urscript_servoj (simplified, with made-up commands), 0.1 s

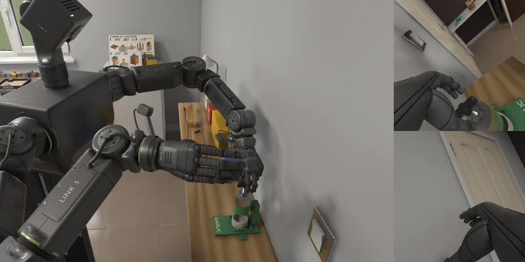R joints 65 59 -47 136 11 -74 129, 541 -182 500, 80 54 -24, 60 -71 38, 81, tips 13 -10 103, 18 89 104, 3 90 105, -11 90 102, -24 88 86. L joints 95 42 -109 90 106 -38 -21, 573 115 194, 2 0 -100, -49 87 -1, 49, tips 13 -9 105, 20 -70 105, 5 -71 105, -8 -35 52, -18 -34 47. Torso joints 874. Base. Camera 597 -603 791, -22 84 -50, 97 26 1
right: servoj([1.1293, 1.0234, -0.8139, 2.3819, 0.1988, -1.2982, 2.2519])
right: rq_move(0)
right: set_thumb([0.013, -0.010, 0.103])
right: set_index([0.018, 0.089, 0.104])
right: set_middle([0.003, 0.090, 0.105])
right: set_ring([-0.011, 0.090, 0.102])
right: set_little([-0.024, 0.088, 0.086])
left: servoj([1.6584, 0.7285, -1.8968, 1.5745, 1.8425, -0.6620, -0.3579])
left: rq_move(101)
left: set_thumb([0.013, -0.009, 0.105])
left: set_index([0.020, -0.070, 0.105])
left: set_middle([0.005, -0.071, 0.105])
left: set_ring([-0.008, -0.035, 0.052])
left: set_little([-0.018, -0.034, 0.047])
set_torso([0.874])
set_base([0.000, 0.000, 0.0000])

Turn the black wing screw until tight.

left: servoj([1.6412, 0.6970, -1.8726, 1.5088, 1.8732, -0.6831, -0.4016])
left: rq_move(89)
left: set_thumb([0.013, -0.007, 0.105])
left: set_index([0.020, -0.071, 0.105])
left: set_middle([0.005, -0.072, 0.105])
left: set_ring([-0.008, -0.034, 0.054])
set_base([0.000, 0.000, 0.0001])
